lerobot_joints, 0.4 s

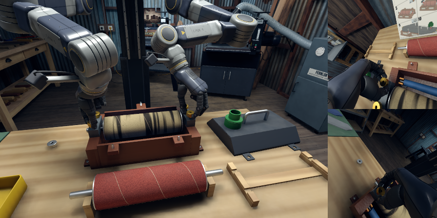R joints 11 81 -101 50 100 -111 -163, 484 -144 124, 0 0 -100, -91 -41 0, 18, tips 14 31 124, 24 64 125, 6 64 125, -10 43 56, -22 42 51. L joints 32 70 -99 101 35 -102 115, 481 154 124, 0 -1 -100, -70 -71 0, 18, tips 15 -30 124, 24 -64 125, 6 -63 125, -10 -42 56, -22 -42 51. Torso joints 678. Base. Camera 931 -14 397, -86 16 -48, 18 98 0
{"right_j1.pos": 11.0, "right_j2.pos": 81.2, "right_j3.pos": -101.2, "right_j4.pos": 50.3, "right_j5.pos": 100.4, "right_j6.pos": -111.3, "right_j7.pos": -163.2, "right_grip.pos": 19, "right_thumb_x.pos": 14.3, "right_thumb_y.pos": 31.2, "right_thumb_z.pos": 124.2, "right_index_x.pos": 24.0, "right_index_y.pos": 63.7, "right_index_z.pos": 124.7, "right_middle_x.pos": 5.6, "right_middle_y.pos": 64.3, "right_middle_z.pos": 125.1, "right_ring_x.pos": -10.4, "right_ring_y.pos": 43.1, "right_ring_z.pos": 55.8, "right_little_x.pos": -22.2, "right_little_y.pos": 42.0, "right_little_z.pos": 50.6, "left_j1.pos": 31.7, "left_j2.pos": 69.7, "left_j3.pos": -98.8, "left_j4.pos": 101.0, "left_j5.pos": 35.0, "left_j6.pos": -102.0, "left_j7.pos": 115.1, "left_grip.pos": 19, "left_thumb_x.pos": 14.9, "left_thumb_y.pos": -30.4, "left_thumb_z.pos": 124.0, "left_index_x.pos": 24.1, "left_index_y.pos": -63.7, "left_index_z.pos": 124.9, "left_middle_x.pos": 6.1, "left_middle_y.pos": -62.6, "left_middle_z.pos": 125.2, "left_ring_x.pos": -10.2, "left_ring_y.pos": -42.4, "left_ring_z.pos": 55.8, "left_little_x.pos": -21.8, "left_little_y.pos": -41.7, "left_little_z.pos": 51.1, "t1.pos": 678.4, "forward.pos": 0.0, "left.pos": 0.0, "turn_left.pos": 0.0}

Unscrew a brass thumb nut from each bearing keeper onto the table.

{"right_j1.pos": 11.4, "right_j2.pos": 82.2, "right_j3.pos": -100.7, "right_j4.pos": 51.2, "right_j5.pos": 100.9, "right_j6.pos": -112.3, "right_j7.pos": -162.7, "right_grip.pos": 3, "right_thumb_x.pos": 17.2, "right_thumb_y.pos": 46.2, "right_thumb_z.pos": 119.2, "right_index_x.pos": 22.2, "right_index_y.pos": 54.4, "right_index_z.pos": 121.8, "right_middle_x.pos": 6.1, "right_middle_y.pos": 58.2, "right_middle_z.pos": 123.0, "right_ring_x.pos": -10.5, "right_ring_y.pos": 43.4, "right_ring_z.pos": 55.7, "right_little_x.pos": -21.6, "right_little_y.pos": 41.6, "right_little_z.pos": 51.0, "left_j1.pos": 31.3, "left_j2.pos": 71.3, "left_j3.pos": -97.9, "left_j4.pos": 101.5, "left_j5.pos": 36.9, "left_j6.pos": -103.3, "left_j7.pos": 115.6, "left_grip.pos": 3, "left_thumb_x.pos": 16.4, "left_thumb_y.pos": -46.5, "left_thumb_z.pos": 119.1, "left_index_x.pos": 22.8, "left_index_y.pos": -56.7, "left_index_z.pos": 122.9, "left_middle_x.pos": 5.7, "left_middle_y.pos": -55.6, "left_middle_z.pos": 122.6, "left_ring_x.pos": -10.4, "left_ring_y.pos": -42.6, "left_ring_z.pos": 55.6, "left_little_x.pos": -21.4, "left_little_y.pos": -41.7, "left_little_z.pos": 51.0, "t1.pos": 677.7, "forward.pos": 0.0, "left.pos": 0.0, "turn_left.pos": 0.0}
